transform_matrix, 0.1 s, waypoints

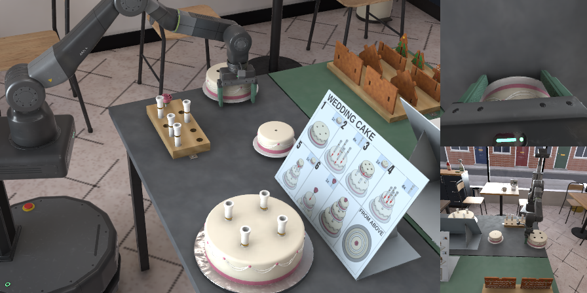R 731 82 798, 0 -4 -100, -99 -15 0, 101. Base. Camera 550 -1676 1913, 6 80 -60, 100 -7 0
matrix: 0.150 -0.989 0.005 0.731 -0.988 -0.151 -0.036 0.082 0.037 0.001 -0.999 0.798; gripper: 0.101
base: 0.000 0.000 0.000

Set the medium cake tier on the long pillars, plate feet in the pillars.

matrix: 0.141 -0.990 0.002 0.729 -0.989 -0.141 -0.037 0.089 0.037 0.004 -0.999 0.798; gripper: 0.100
base: 0.000 0.000 -0.001
